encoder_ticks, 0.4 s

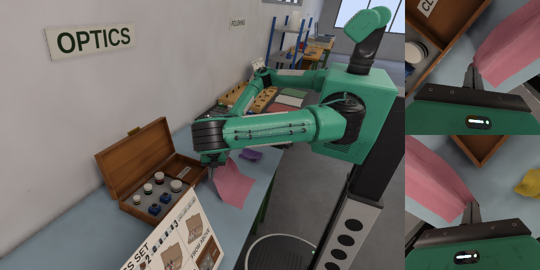R joints 81 16 -113 97 -103 65 -149, 510 -10 104, 1 1 -100, 81 -58 1, 1. L joints 85 38 -119 107 -105 60 -161, 506 181 103, 0 -1 -100, -81 -58 0, 2. Torso joints 777. Base. Camera 155 1039 829, 38 -79 -48, -88 -46 6
2974,2234,757,3149,874,2789,351,1,3013,2485,696,3267,853,2736,219,2,777,0,0,2048

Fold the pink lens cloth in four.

3043,2252,789,3197,937,2833,347,0,3080,2508,731,3311,920,2797,207,1,776,0,0,2048
